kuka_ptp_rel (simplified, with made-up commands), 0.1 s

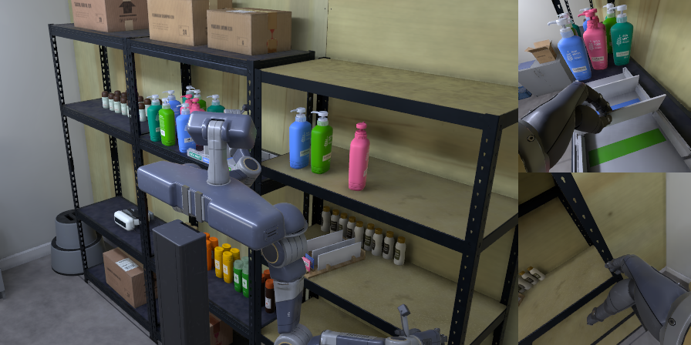R joints 91 14 -20 89 69 -82 -2, 381 -483 131, 61 63 -49, 72 -70 0, 96, tips 15 -12 123, 21 106 124, 4 106 125, -13 107 122, -28 104 102. L joints 14 92 55 46 -71 -68 46, 622 621 399, 48 6 -88, 4 -100 -5, 0, tips 15 -39 124, 23 -53 125, 7 -53 124, -10 -43 56, -22 -42 51. Torso joints 833. Base. Camera -833 -1067 1139, 64 67 -37, 72 -69 0

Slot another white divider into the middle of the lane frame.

; hold
